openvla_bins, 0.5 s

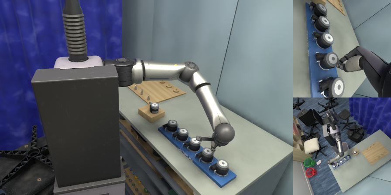R 293 232 953, -4 86 51, 30 -47 83, 0, tips 10 35 104, 14 41 105, 5 38 53, -8 36 47. Base. Camera 763, 4 -86 -51

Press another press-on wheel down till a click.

123 140 141 128 125 125 0 128 124 130 127 133 130 128 128 130 128 127 130 128 128 128
